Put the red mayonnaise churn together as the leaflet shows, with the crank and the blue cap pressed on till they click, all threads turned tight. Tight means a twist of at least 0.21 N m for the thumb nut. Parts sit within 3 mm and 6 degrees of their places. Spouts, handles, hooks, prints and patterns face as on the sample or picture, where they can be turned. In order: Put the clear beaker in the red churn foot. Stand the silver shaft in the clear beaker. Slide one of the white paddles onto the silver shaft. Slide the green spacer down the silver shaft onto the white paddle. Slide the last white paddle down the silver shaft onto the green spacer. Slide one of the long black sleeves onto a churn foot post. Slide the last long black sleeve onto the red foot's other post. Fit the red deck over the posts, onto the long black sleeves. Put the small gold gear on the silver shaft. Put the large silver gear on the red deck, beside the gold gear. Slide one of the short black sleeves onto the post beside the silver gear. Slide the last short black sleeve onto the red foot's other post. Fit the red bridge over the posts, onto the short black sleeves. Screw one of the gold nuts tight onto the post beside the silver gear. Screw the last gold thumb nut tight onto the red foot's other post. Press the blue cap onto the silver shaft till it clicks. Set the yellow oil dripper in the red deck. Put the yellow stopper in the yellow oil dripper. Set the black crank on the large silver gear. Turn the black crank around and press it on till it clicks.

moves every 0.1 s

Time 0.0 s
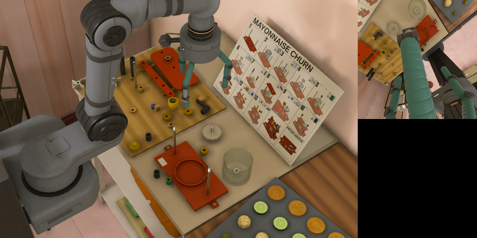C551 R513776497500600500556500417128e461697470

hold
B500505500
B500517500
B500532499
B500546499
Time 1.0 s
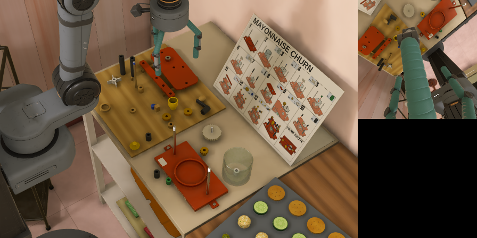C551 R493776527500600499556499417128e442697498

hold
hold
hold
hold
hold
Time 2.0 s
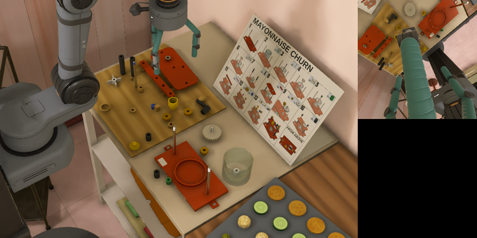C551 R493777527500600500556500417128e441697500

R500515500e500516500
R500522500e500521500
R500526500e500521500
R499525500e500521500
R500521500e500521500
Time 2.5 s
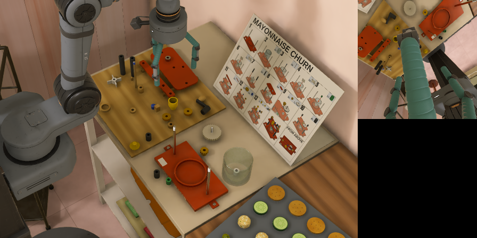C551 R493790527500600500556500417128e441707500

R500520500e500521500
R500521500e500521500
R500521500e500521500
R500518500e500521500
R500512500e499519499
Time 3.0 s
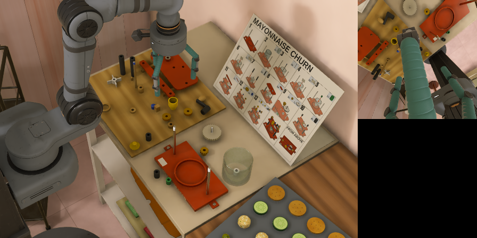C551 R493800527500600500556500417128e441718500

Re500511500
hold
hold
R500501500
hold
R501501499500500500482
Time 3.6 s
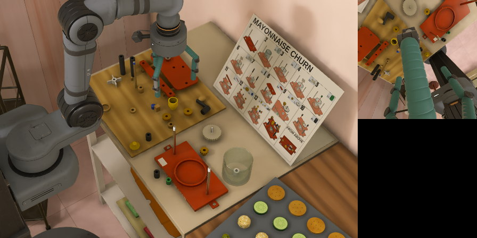C551 R493800527500600500556500417128e441721500

R505504496500501500500
R510508492500503500500
R519514486500506500500
R526519479500508500500
R532523475500509500500
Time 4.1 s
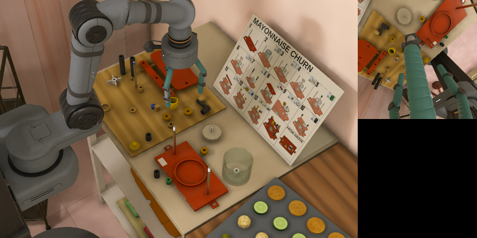C551 R501806522500600499549499413110e447722500

R535525473500510500500
R536525472500510499500
R536525472500510499500
R536525472500510499500
R537525473500510499500
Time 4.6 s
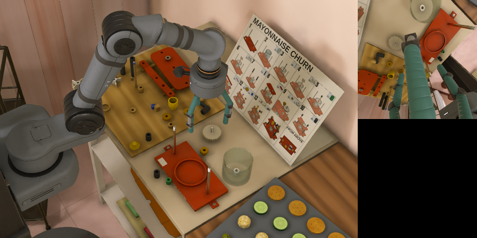C551 R522821505499600499530500405110e466727496

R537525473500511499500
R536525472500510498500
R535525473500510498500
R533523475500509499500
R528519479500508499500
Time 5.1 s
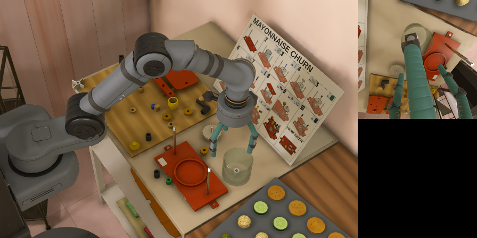C551 R540835491498600499512500401110e484738489

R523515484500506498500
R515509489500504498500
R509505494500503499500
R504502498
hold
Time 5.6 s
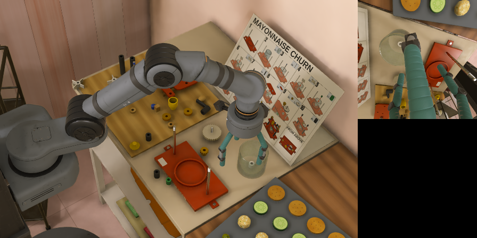C551 R546839487500600500506500400110e491744486

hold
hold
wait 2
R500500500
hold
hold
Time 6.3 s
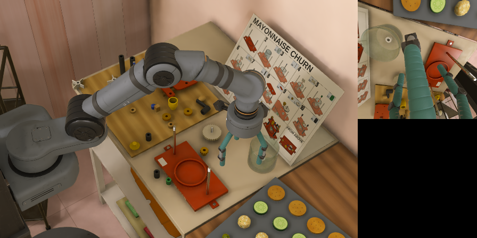C551 R546838487500600499506499400110e490743486

R504500502500500500488
R509500505
R517501509500500499500
R525501513
R530500516500500499500
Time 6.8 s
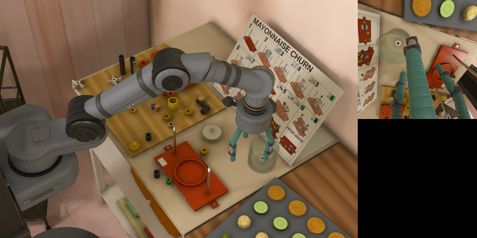C551 R554838492501600499506499400098e495749488

R532500517500499498500
R528500515
R522500512501500498500
R516499508
R510499505
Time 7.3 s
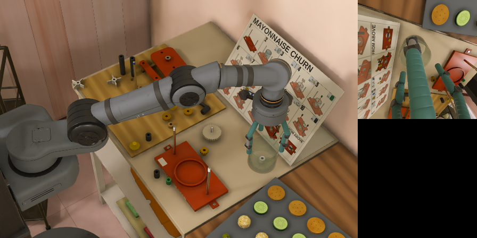C551 R566838498502600500506500400098e505767490

hold
hold
hold
hold
R501500500
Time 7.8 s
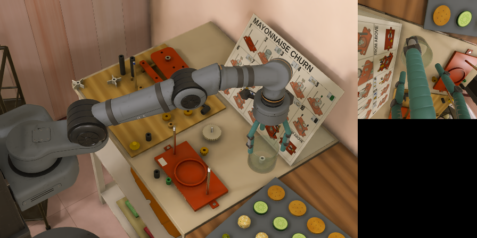C551 R566838498503600500507500400098e506769490

hold
hold
hold
R500506500
R500513501
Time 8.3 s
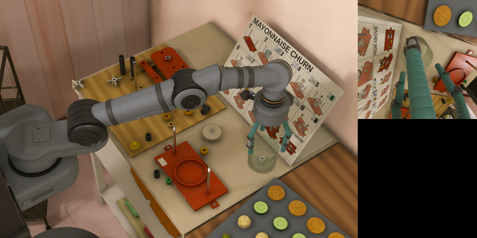C551 R566840498503600500507500400098e506769490

R500519500
R501522500
R501518500
R501512501500500499500
hold
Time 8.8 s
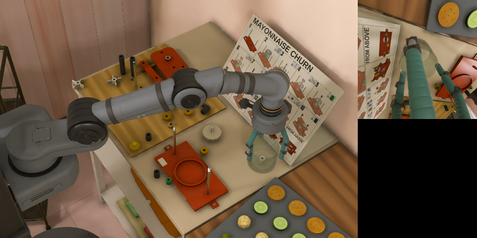C551 R566849499503600500507500400098e506770491

R500501500
hold
hold
R500500500500500500486
hold
hold
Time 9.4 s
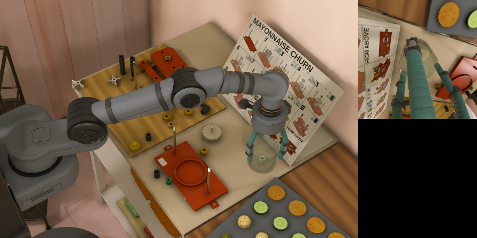C551 R566849498503600500506500400094e506769491

hold
hold
hold
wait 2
R500495500
R499489499
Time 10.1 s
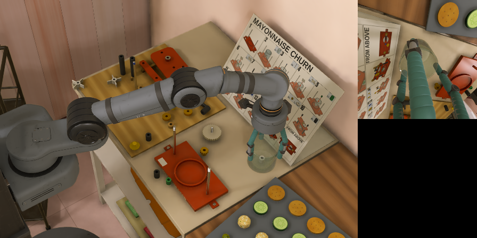C551 R566848498503600500506500400088e506769491

R488485497
R475486494e479459504
R463487492500501500500
R454490491499503501500
R449493489499504502500
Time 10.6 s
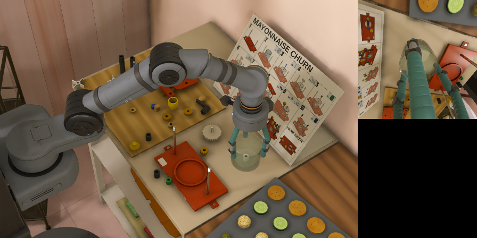C551 R550841495505600500504500400088e493749492

R447494488500503502500
R448495489500503502500
R449496489499504502500
R450498489499504503500
R452499489500503503500
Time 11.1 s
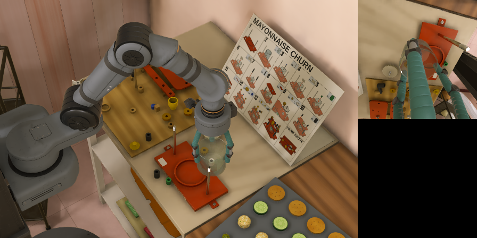C551 R523839489504600500497500400088e473732492

R458501490500502502500
R466503492
R477505495
R487506498
R495504499
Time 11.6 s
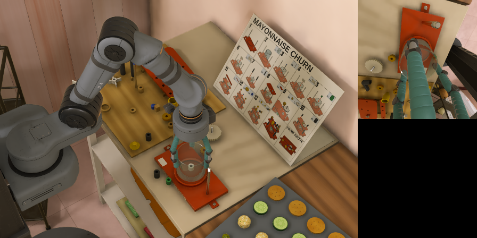C551 R510841486503600500496500400088e464727491

hold
hold
R500500500
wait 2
R500501500
R501503499500500499500
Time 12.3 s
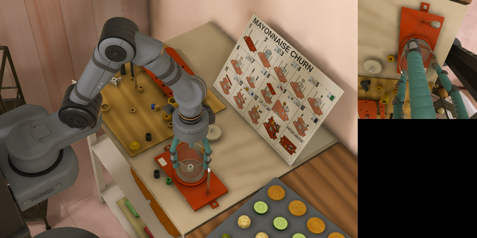C551 R510842485503600500496500400088e464728491

R501504499
R500504500
R500505500
R499505500
R499504500
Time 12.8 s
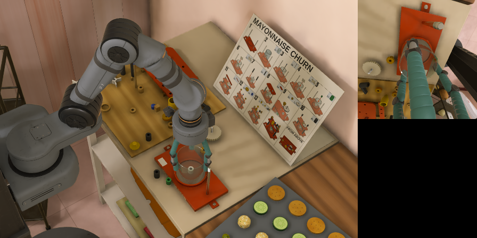C551 R510844485503600500496500400088e466728491

R500503500
R500502500
hold
hold
R500500500500500500516
hold
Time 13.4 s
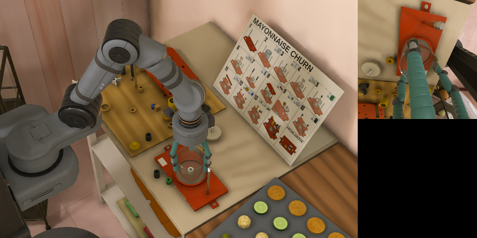C551 R510845485503600500496500400088e466729491

hold
hold
hold
hold
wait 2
R500494500
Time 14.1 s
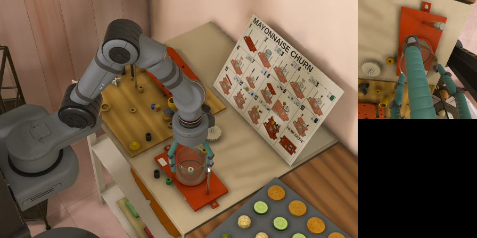C551 R510845485503600500496500400104e466729491

R500486500
R498477503
R494472510
R487474525
R481481539
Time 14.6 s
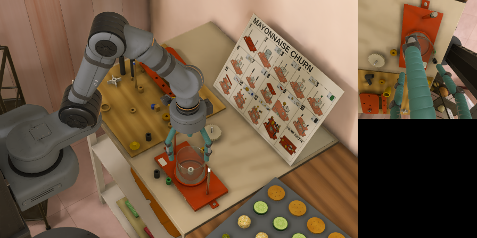C551 R507834490504600500496500400104e457724494

R477487547
R476490548500501501500
R476493548
R476494548
R475495548500500502500
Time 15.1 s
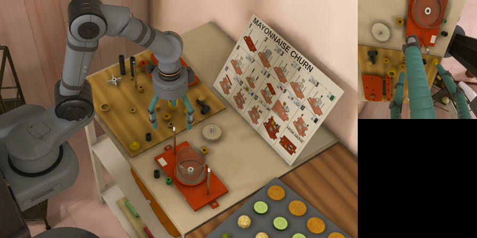C551 R494828516503600500495500400104e443722506

R476496548
R476496549
R476496549
R476495549501501501500
R476496547
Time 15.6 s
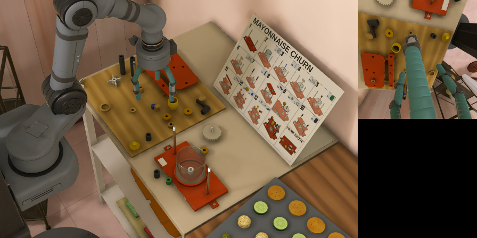C551 R482826540502600499495499400104e435723517

R476496548
R476496548501500501500
R476497548
R478498545
R481499539
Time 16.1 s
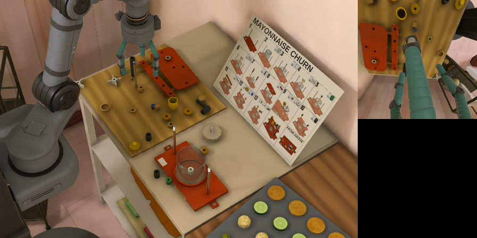C551 R468824568501600499494499400104e431725529

R485500530
R490501520
R494502512
hold
R500501501
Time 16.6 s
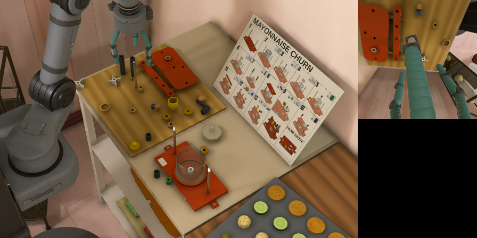C551 R463825578501600500494500400104e429727535

hold
R500500500500501500500
R500500500
hold
hold
hold
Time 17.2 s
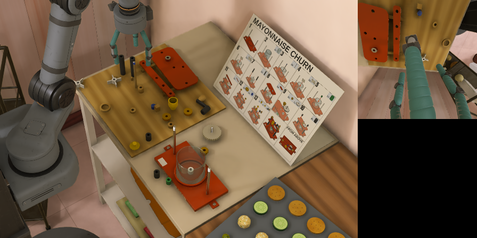C551 R463825578501600500493500400104e429727535

R500506500500499500460
R500513500500499501460
R500520501500500501460
R500524500500500500460
R500520500500500499460
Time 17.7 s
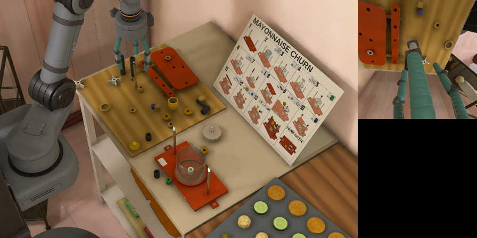C551 R463833578500600499494499400082e431729538

R500513500500500500460
R500506500500500500460
R501502500500500500466
hold
hold
